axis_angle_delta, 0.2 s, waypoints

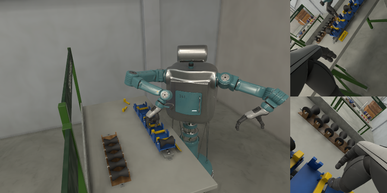R 489 -158 126, 1 1 -100, 62 -78 0, 15, tips 15 26 124, 15 68 125, 6 44 74. L 437 400 191, 0 0 -100, -34 94 0, 96, tips 15 22 118, 21 -115 119, 5 -115 120. Base. Camera 1526 253 849, -83 -36 -42, -38 92 -5

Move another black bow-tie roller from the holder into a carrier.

right position: 0.0 0.0 1.1; rotation: -0.41 0.91 0.11 0.1; gripper: 1.6; thumb: 0.0 0.0 0.0; index: 0.0 0.0 0.0; middle: 0.0 0.0 0.0
left position: 0.0 0.0 0.0; thumb: 0.0 0.0 0.0; index: 0.0 0.0 0.0
